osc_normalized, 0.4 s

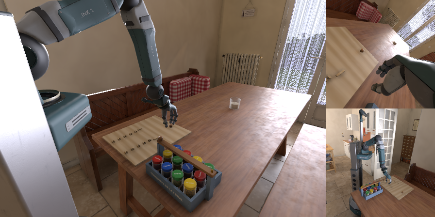R 478 -321 891, -1 0 -100, 78 -63 -1, 31, tips 15 24 125, 24 69 126, 6 70 125. Base. Camera -298 -333 1303, 92 5 -39, 5 -100 -2

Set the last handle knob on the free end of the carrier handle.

[0.540, -0.068, -0.165, -0.002, -0.007, 0.110, 0.34, 0.000, 0.000, 0.000, 0.000, 0.000, 0.000, 0.000, 0.000, 0.000, 0.000, 0.000, 0.000]
